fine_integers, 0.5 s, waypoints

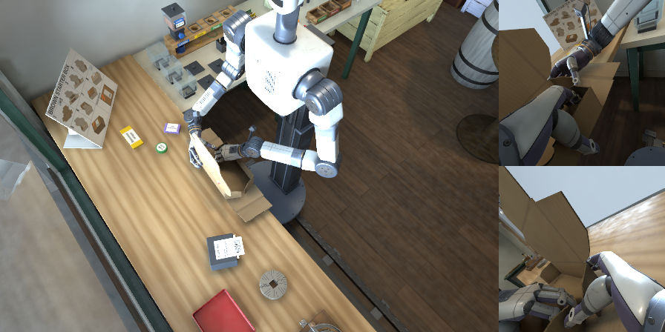R 344 -125 853, -19 94 -28, 98 20 3, 96, tips 12 -16 122, 20 97 126, 4 106 125, -13 107 122, -29 104 102. L 250 -83 822, -5 -23 -97, -71 69 -12, 90, tips 15 7 124, 18 -95 127, 4 -101 125, -13 -101 121, -27 -97 106. Base. Camera 759 661 2244, -33 -39 -86, -77 63 2
34394,-12483,85344,-12256,-15419,-9566,9600,1228,-1561,12156,2040,9719,12636,429,10618,12487,-1257,10714,12188,-2854,10414,10239,25007,-8265,82182,11449,-27642,2887,9000,1526,721,12386,1816,-9503,12671,363,-10055,12527,-1277,-10086,12149,-2739,-9703,10605,0,0,0

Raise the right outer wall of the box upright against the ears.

34428,-11884,85299,-12266,-15390,-9582,8965,1782,-774,12388,2070,9524,12668,424,10601,12489,-1300,10711,12191,-2841,10466,10185,24965,-8988,81226,11369,-27596,2860,9376,1427,620,12487,2176,-10622,12301,357,-10060,12508,-1281,-10101,12185,-2798,-9987,10453,-5,-1,-2
